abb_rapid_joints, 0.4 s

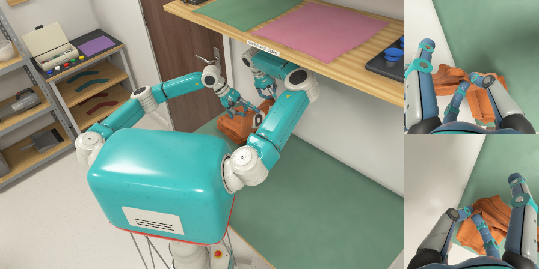R joints 105 53 -93 82 95 -94 -74, 549 -283 1034, 9 -32 -94, -51 80 -32, 0, tips 0 -5 124, 75 0 122, 0 8 121, -75 0 122. L joints 90 8 -55 74 -93 72 -119, 425 -188 1030, -2 -57 -82, -95 27 -16, 0, tips 0 2 123, 75 0 122, 0 -11 123, -76 0 122. Torso joints 413. Base. Camera -574 -404 1895, 68 28 -68, 26 -96 -14
T_ROB_R: MoveAbsJ [105.3,53.0,-93.3,81.9,95.2,-93.6,-74.3], vmax, fine, tool0;
T_ROB_R: g_MoveTo 0.0;
T_ROB_R: Set_thumb [0.0,-5.2,123.9];
T_ROB_R: Set_index [75.4,0.0,121.7];
T_ROB_R: Set_middle [0.0,8.0,121.3];
T_ROB_R: Set_ring [-75.3,0.0,122.0];
T_ROB_L: MoveAbsJ [89.9,8.1,-55.0,73.7,-93.0,72.2,-118.7], vmax, fine, tool0;
T_ROB_L: g_MoveTo 0.3;
T_ROB_L: Set_thumb [0.0,2.4,123.4];
T_ROB_L: Set_index [75.4,0.0,121.7];
T_ROB_L: Set_middle [0.0,-11.3,123.0];
T_ROB_L: Set_ring [-75.7,0.0,122.1];
Set_torso [412.6];
Set_base [0.0,0.0,0.0];

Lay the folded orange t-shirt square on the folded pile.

T_ROB_R: MoveAbsJ [105.2,50.2,-93.1,78.8,95.0,-93.9,-74.6], vmax, fine, tool0;
T_ROB_R: Set_thumb [0.0,16.9,107.7];
T_ROB_R: Set_index [75.8,0.0,122.1];
T_ROB_R: Set_middle [0.0,-17.9,102.7];
T_ROB_R: Set_ring [-75.0,0.0,121.4];
T_ROB_L: MoveAbsJ [88.5,9.6,-54.1,73.7,-91.6,72.5,-121.0], vmax, fine, tool0;
T_ROB_L: g_MoveTo 0.2;
T_ROB_L: Set_thumb [0.0,-18.5,107.7];
T_ROB_L: Set_index [76.3,0.0,121.4];
T_ROB_L: Set_middle [0.0,18.5,101.5];
T_ROB_L: Set_ring [-75.6,0.0,122.2];
